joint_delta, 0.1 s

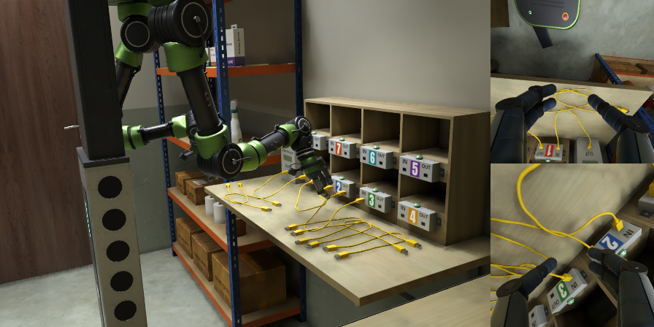R joints -20 10 92 -26 -103 -26, 592 -103 956, 58 8 -81, 52 73 44, 46, tips 0 -32 146, 12 31 147, -12 31 147. L joints -27 -35 135 -43 -104 -66, 284 218 977, 27 0 -96, 0 100 0, 46, tips 0 32 145, 12 -32 146, -12 -31 146. Torso joints 755. Base. Camera -244 -1295 1402, 40 89 -23, 91 -42 -5

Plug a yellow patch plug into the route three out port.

R524450561618473720501t500499500i500500500m500500500 L499500500500500501501t500501500m500500500 B500500500
